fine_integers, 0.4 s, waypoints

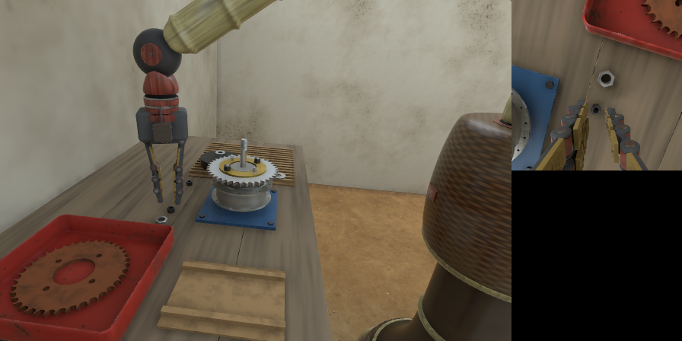R 782 260 51, -1 0 -100, 87 49 -1, 22. Camera 465 744 356, 23 -89 -40, -96 -28 6
78225,25974,5068,-15727,-27030,71,2190

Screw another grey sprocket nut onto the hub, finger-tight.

78280,25796,2453,-15669,-27172,112,2190
